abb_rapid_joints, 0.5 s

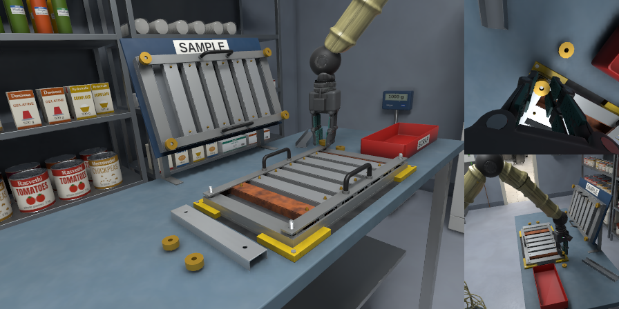R joints 137 17 -4 98 -16 -38 96, 764 -400 60, 1 -1 -100, -99 14 -1, 25. Torso joints 606. Base. Camera 577 499 295, 48 -83 -29, -87 -48 -8
MoveAbsJ [137.3,16.6,-4.0,97.7,-15.8,-38.3,96.3], vmax, fine, tool0;
g_MoveTo 25.4;
Set_torso [606.0];
Set_base [0.0,0.0,0.0];

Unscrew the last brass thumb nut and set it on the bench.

MoveAbsJ [136.8,29.4,8.3,97.9,-40.3,-44.4,45.0], vmax, fine, tool0;
g_MoveTo 19.7;
Set_torso [607.0];
